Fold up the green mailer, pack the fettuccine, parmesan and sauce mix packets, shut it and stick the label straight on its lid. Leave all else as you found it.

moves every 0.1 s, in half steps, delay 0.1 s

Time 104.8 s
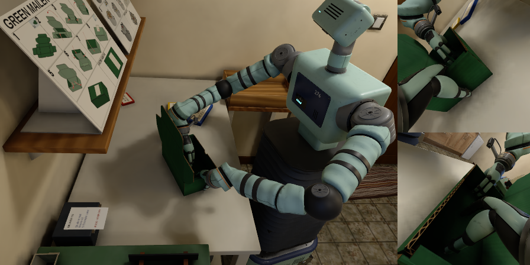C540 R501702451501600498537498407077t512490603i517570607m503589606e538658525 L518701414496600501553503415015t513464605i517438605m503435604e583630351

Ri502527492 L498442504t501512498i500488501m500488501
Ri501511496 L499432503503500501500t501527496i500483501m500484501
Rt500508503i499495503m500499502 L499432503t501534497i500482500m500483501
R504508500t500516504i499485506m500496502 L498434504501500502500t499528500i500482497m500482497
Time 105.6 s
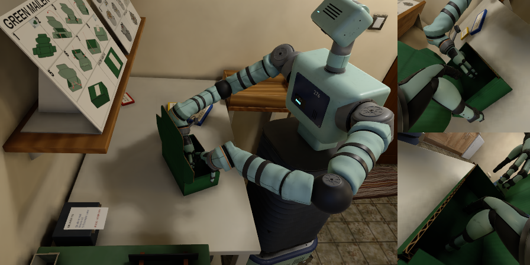C540 R502702450500600499537499407072t512500606i518582606m503587606e538657526 L517679415495600503553505415081t512509604i517403599m503401599e583617347

R503432501t500495499i500504499m500501500 Li500502502m500502502
R503422501t500490497i500506498m500504499 Li500504503m500504503
R503420501 Li500505503m500504503
R503422501i500504499 Li500505503m500504503
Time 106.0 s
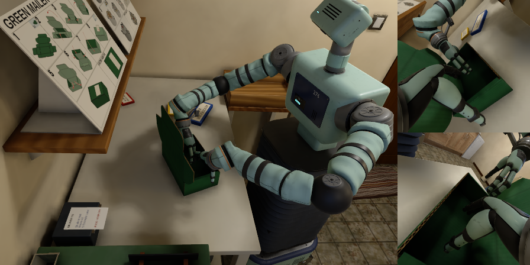C540 R502688450500600500537500407081t512494604i518586605m503588605e534650529 L517679415495600503553505415081t512510603i517404601m503402600e583617347

R501428502 Li500505503m500504503
R501456502 Li500505502m500505502
R502484499 L503498501m500505502
Lm500504502
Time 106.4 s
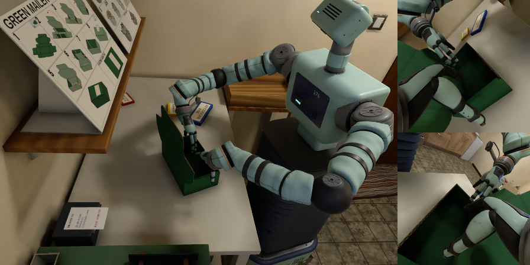C540 R502676450500600500537500407081t512490603i518589604m503590605e531645530 L517679415495600503553505415081t512510603i517411604m503407604e583617347

hold
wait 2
R504498502 L504498500
R505498504 L507498501
hold
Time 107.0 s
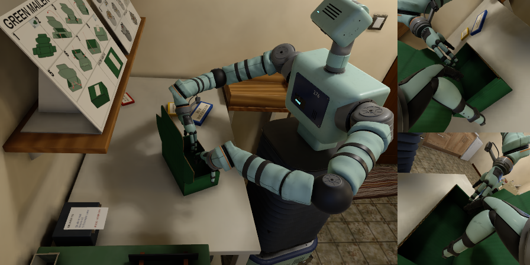C540 R502676450500600500537500407081t512490603i518589604m503590605e531645530 L517679415495600503553505415081t512510603i517411604m503410605e584617347

hold
hold
R503500501 L503500501
Re505500493 L503502501e497496506
R503500501e510494490 Le499492510
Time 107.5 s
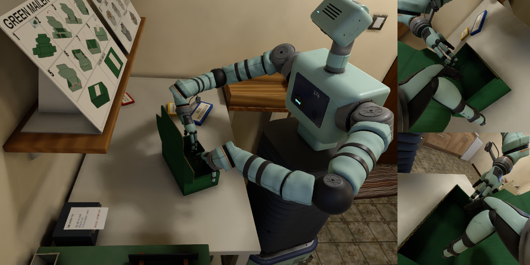C540 R502676451500600500537500407081t512490603i518589604m503590605e532646530 L518679415495600503553505415081t512510603i517411604m503410605e584617347

Re512486489 Le502492512
Re515482487 Le503494514
Re517478486 Le503492517
Re517476486 Le503490517
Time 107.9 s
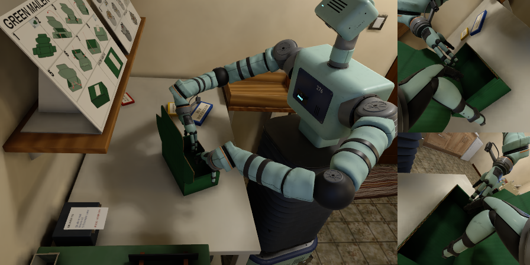C540 R502676451500600500537500407081t512490603i518589604m503590605e535641528 L518679415495600503552505415081t512510603i517411604m503410605e585614350

Re515476487 Le503492517
R503498501e514476485 L500498500e504492516
Re511480487 Le503494514
Re507484489 L503496501e503496510
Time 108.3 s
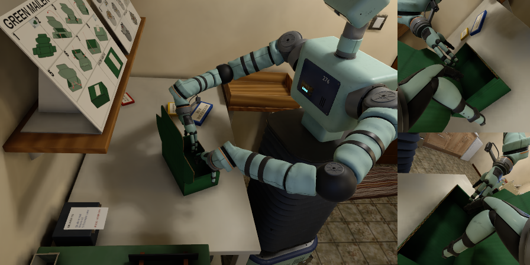C540 R502676451500600500537500407081t512490603i518589604m503590605e538636526 L517679415495600503553505415081t512510603i517411604m503410605e586612353

R503496501 Le501498506
R501496502
hold
hold
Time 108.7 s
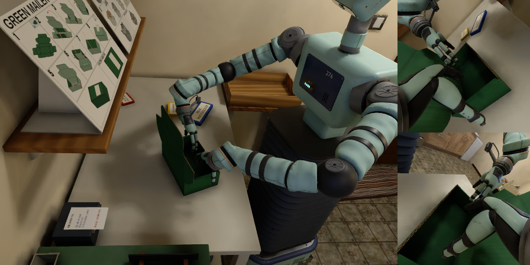C540 R502676451500600500537500407081t512490603i518589604m503590605e539635526 L518679415495600503553505415081t512510603i517411604m503410605e586611353

hold
hold
R505494520500516500500 L520492479500484500500
R508496542500532500500 L539486459499470498500
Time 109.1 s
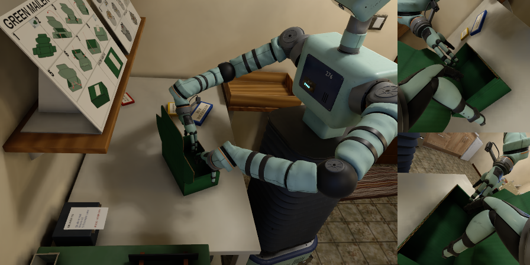C540 R502676452500600500532500405081t512490603i518589604m503590605e540636528 L519679413495600502557505418081t512510603i517411604m503410605e587609351

R512496550500536500500 L546482456501466497500
R511496551500538500500 L546482456501464497500
R507498549500538500500 L544486457500464496500
R507498549500536500500 L543486455500464496500
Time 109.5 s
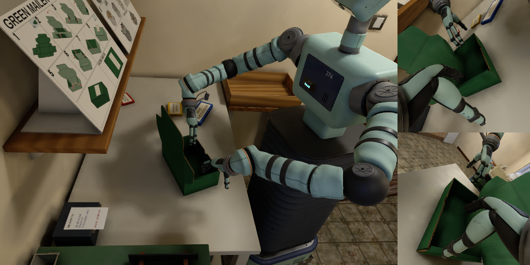C540 R504676463500600500504500400081t512490603i518589604m503590605e546638543 L529676403496600501577504436081t512510603i517411604m503410605e598604342

R507498549500536500500 L542486453500464496500
R509498548499536498500 L542486453500464496500
R510498550500538500500e535506545 L543486455498464497500
R510498550500538500500 L541486458498468497500
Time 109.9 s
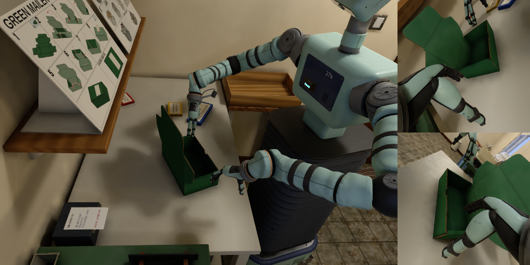C540 R506676473500600500479500402081t512490603i518589604m503590605e551639552 L537674394499600500590501456081t512510603i517411604m503410605e607603337

R508498551500536500500 L526490476501480497500
R507498549500536500500
R507498549500536500500 L502498499
R507498549500536500500
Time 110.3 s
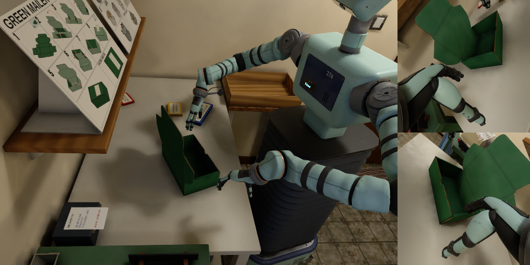C540 R507676485500600499449500414081t512490603i518589604m503590605e561639564 L541672389500600500595500468081t512510603i517411604m503410605e614602334

R509498548502538499500
R510498550502538499500
R510498550500536500500e536506523
R509498548500536500500
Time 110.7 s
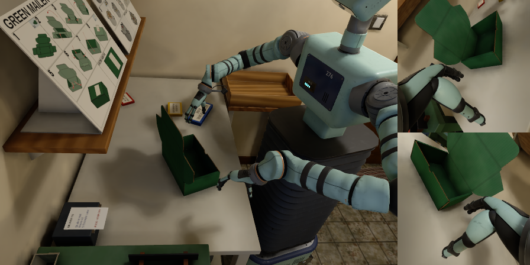C540 R509676496500600499427500432081t512490603i518589604m503590605e570638571 L541672389500600500595500468081t512510603i517411604m503410605e614602334

R509498548500538500500
R509498548503538501500
R509500548503536501500
R509498548500536500500
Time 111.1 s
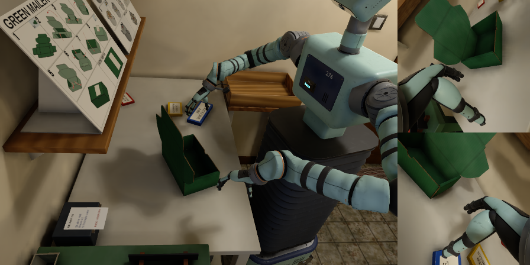C540 R510676505500600500412500452081t512490603i518589604m503590605e575639574 L541672389500600500595500468081t512510603i517411604m503410605e614602334

R510498550500538500500
R510498550502538499500
R509498548502536499500
R509498548501536502500
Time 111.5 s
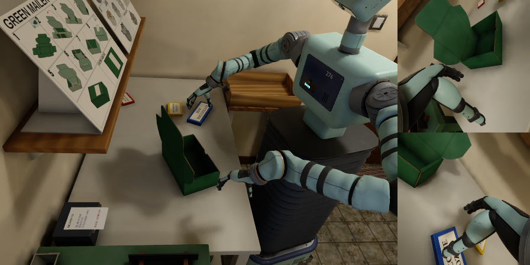C540 R512676516500600499402500479081t512490603i518589604m503590605e583639577 L541672389500600500595500468081t512510603i517411604m503410605e614602334

R509498548501538502500
R509498548502538499500
R509500548502536499500
R507504549502536499500
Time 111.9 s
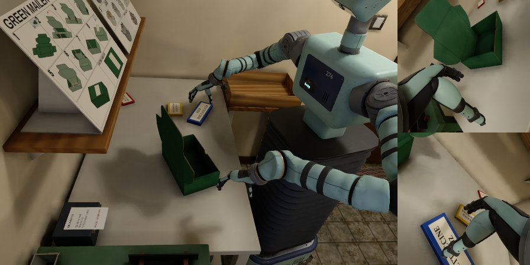C540 R514677528500600500401500511081t512490603i518589604m503590605e590641579 L541672389500600500595500468081t512510603i517411604m503410605e613602334

R509514548502538499500
R509528543501536502500
R505550529501522502500
R503564514502508499500
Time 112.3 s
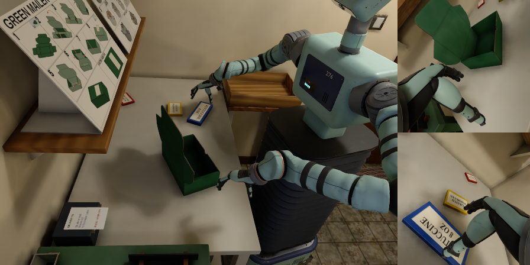C540 R515682537500600499406500534081t512490603i518589604m503590605e594643578 L541672389500600500595500468081t512510603i517411604m503410605e613602334

R504542502
R502512499
hold
hold
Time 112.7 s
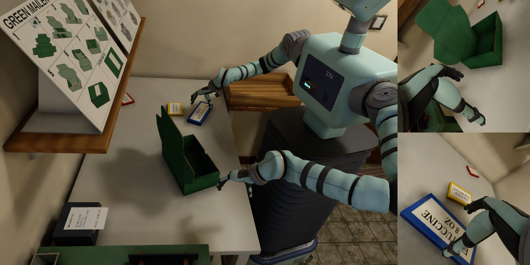C540 R515689538500600500406500535081t512490603i518589604m503590605e596646576 L541672389500600500595500468081t512510603i517411604m503410605e613602334

hold
hold
hold
R502496499
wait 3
R503516501500502500500
R504536502
R503538501499502503500
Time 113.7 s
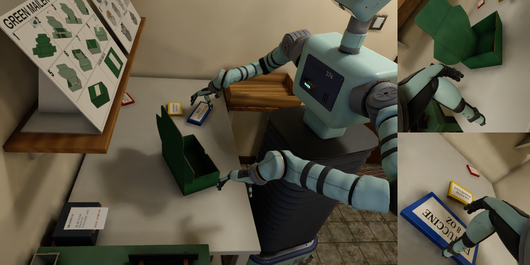C540 R515694538501600500407500536081t512490603i518589604m503590605e597647575 L541672389500600500595500468081t512510603i517411604m503410605e613602334

R501534502
R503530501
R503526501
R503514501
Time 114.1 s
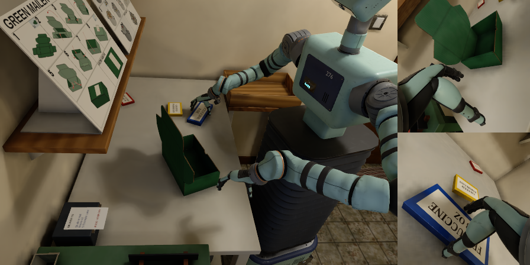C540 R515701538499600500407499537081t512490603i518589604m503590605e598649573 L541672389500600500595500468081t512510603i517411604m503410605e613602334

R502504499
hold
hold
Rt500508502i500498501m500498501
Rt500514501i500493501m500492500
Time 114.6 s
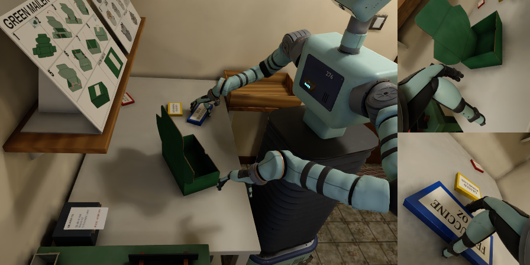C540 R515702538499600500407499537081t512490603i518589604m503590605e598650573 L541672389500600500595500468081t512510603i517411604m503410605e613602334

Rt500516501i500489501m500489500
Rt500509501i500497501m500488500
Rt500499500i500502499
Rt500511501i500497501m500497500
